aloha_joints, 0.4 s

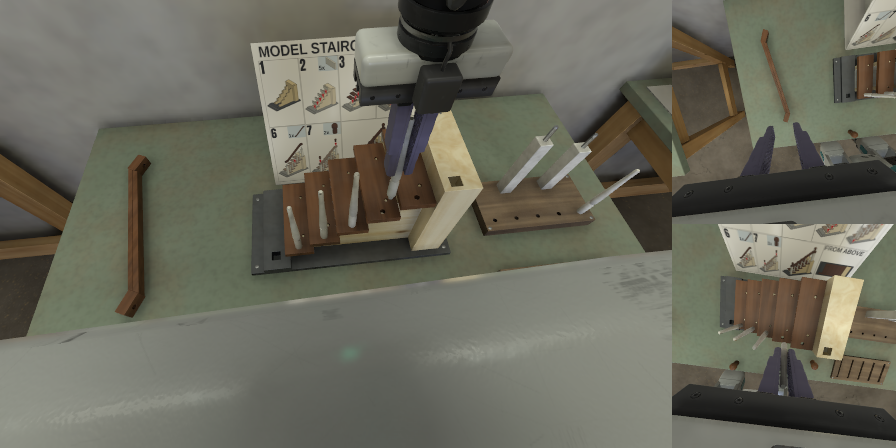R joints 103 38 -92 116 -78 92 80, 381 -128 1018, -1 -1 -100, -3 -100 1, 12. L joints 102 74 -80 109 -80 109 37, 390 380 1078, 1 0 -100, 0 -100 0, 35. Torso joints 386. Base. Head -8 62. Camera 134 -8 1335, 47 -6 -88, -14 -99 0
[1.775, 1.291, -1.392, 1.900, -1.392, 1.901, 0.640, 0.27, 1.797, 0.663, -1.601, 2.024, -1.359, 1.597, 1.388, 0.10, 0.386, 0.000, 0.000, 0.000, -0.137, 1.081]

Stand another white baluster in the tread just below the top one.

[1.775, 1.291, -1.392, 1.900, -1.391, 1.901, 0.640, 0.27, 1.728, 0.655, -1.646, 2.036, -1.448, 1.535, 1.400, 0.00, 0.386, 0.000, 0.000, 0.000, -0.137, 1.080]
